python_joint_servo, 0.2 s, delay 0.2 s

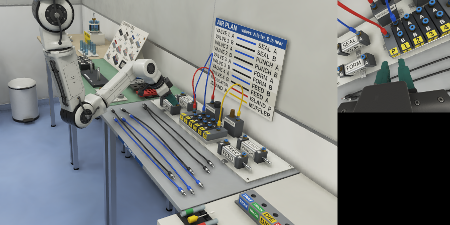R joints 27 4 -28 110 -14 -75 40, 841 -121 985, 61 -25 -75, -57 -80 -20, 20. Torso joints 606. Base. Camera -377 -983 1615, 73 53 -42, 61 -79 5
arm.servo_j([0.463, 0.077, -0.480, 1.914, -0.241, -1.316, 0.698])
arm.gripper.move(0.020)
torso.move(0.606)
base.move(0.000, 0.000, 0.000)

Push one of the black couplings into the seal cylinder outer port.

arm.servo_j([0.361, 0.146, -0.491, 1.965, -0.071, -1.620, 1.131])
